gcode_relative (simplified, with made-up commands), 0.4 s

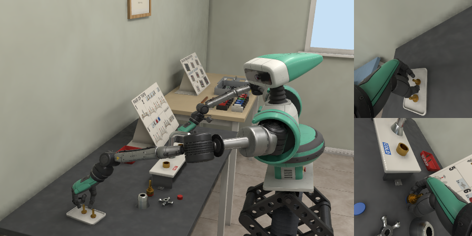R 508 -238 21, 0 0 -100, 71 71 0, 22, tips 15 27 124, 23 65 125, 7 64 125, -10 43 56, -22 42 51. L 691 446 37, 0 0 -100, -94 -34 0, 13, tips 15 -27 125, 15 -67 126, 6 -43 74, -10 -40 66, -22 -39 60. Base. Camera -2 1510 812, 29 -90 -33, -95 -31 2

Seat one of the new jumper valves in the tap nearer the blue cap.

T1 G91 G1 X0.0 Y0.0 Z0.0 A0.0 B0.0 C0.0 S7.1
T2 G91 G1 X-0.4 Y-0.4 Z-0.3 A0.1 B0.1 C0.5 S6.0
T2 M100 (thumb) -0.1 -6.1 0.0
T2 M100 (index) 0.5 5.2 -0.1
